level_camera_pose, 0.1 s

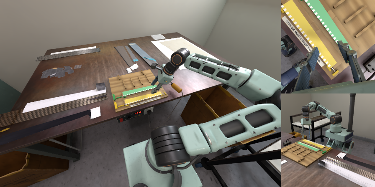R 90 479 458, -32 93 20, 7 -19 98, 60. Base. Head -18 50. Camera 1368, 0 77 64, 100 0 0
R523620365468593520507481598060 B500500500 E500500

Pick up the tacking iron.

R531620370456583534529477593060
